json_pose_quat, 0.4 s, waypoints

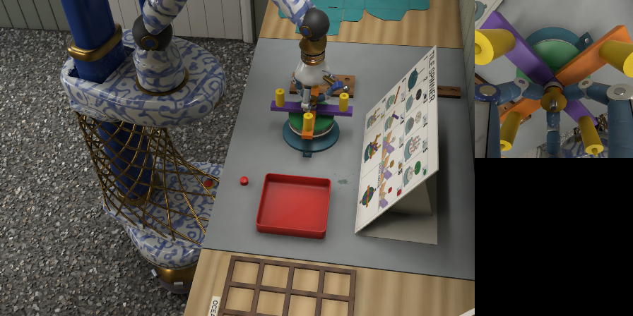R 529 27 113, -1 -1 -100, -80 -60 1, 27, tips 0 -22 132, 18 11 132, -19 10 132. Base. Camera 983 -1106 1228, -36 58 -73, 89 46 -7
{"arm": {"position": [0.529, 0.027, 0.113], "rotation": [0.004, 0.895, -0.446, -0.001], "gripper": 0.027, "thumb": [0.000, -0.022, 0.132], "index": [0.018, 0.011, 0.132], "middle": [-0.019, 0.010, 0.132]}, "base": [0.000, 0.000, 0.000]}

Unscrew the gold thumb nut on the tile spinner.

{"arm": {"position": [0.529, 0.027, 0.114], "rotation": [0.002, 0.999, -0.042, -0.001], "gripper": 0.012, "thumb": [0.000, -0.017, 0.129], "index": [0.009, 0.005, 0.126], "middle": [-0.009, 0.006, 0.126]}}
